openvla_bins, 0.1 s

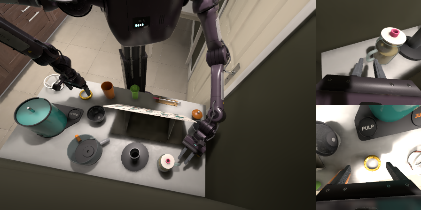R -448 -83 828, -11 46 88, -95 -30 4, 100. L 130 280 746, -54 82 19, -79 -58 21, 28. Base. Camera 1606, 11 -47 -88

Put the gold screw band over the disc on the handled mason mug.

125 126 143 128 128 129 233 128 128 128 128 128 128 65 128 128 128
